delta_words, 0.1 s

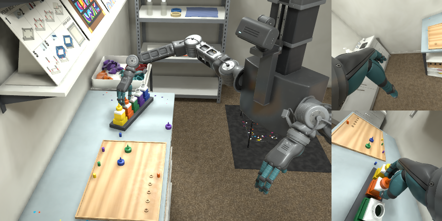R -229 975 1625, -3 100 -1, -48 -2 -88, 50, tips 15 14 124, 24 79 125, 7 80 125, -10 40 66. L 323 725 749, -1 100 0, 81 1 58, 96, tips 15 12 123, 21 -106 124, 4 -106 125, -13 -107 122. Base. Camera 1103, 0 54 84, 100 0 0

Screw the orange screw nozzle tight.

R left 1 tipaway 1 ccw 27 open 1t500500500i500500500m500500500r500500500 L right 0 B500500500
